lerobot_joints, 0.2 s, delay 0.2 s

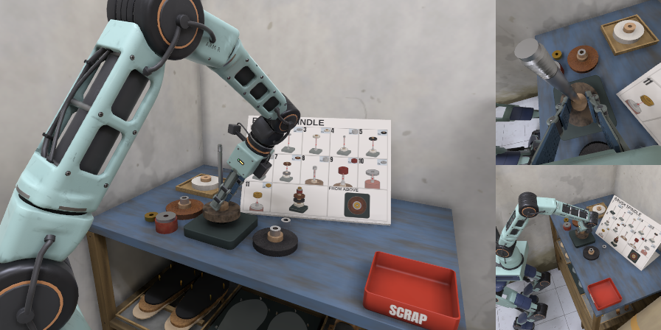R joints 5 28 17 96 27 66 -114, 477 213 92, -19 51 -84, 93 36 1, 35. Torso joints 238. Base. Camera 22 -424 443, 61 72 -31, 76 -65 0
{"j1.pos": 4.7, "j2.pos": 27.6, "j3.pos": 16.6, "j4.pos": 96.3, "j5.pos": 27.5, "j6.pos": 65.8, "j7.pos": -114.0, "grip.pos": 25, "t1.pos": 237.8, "forward.pos": 0.0, "left.pos": 0.0, "turn_left.pos": 0.0}

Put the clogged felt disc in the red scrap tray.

{"j1.pos": 4.7, "j2.pos": 27.1, "j3.pos": 16.7, "j4.pos": 95.9, "j5.pos": 27.4, "j6.pos": 66.6, "j7.pos": -113.5, "grip.pos": 22, "t1.pos": 237.8, "forward.pos": 0.0, "left.pos": -0.1, "turn_left.pos": 0.0}
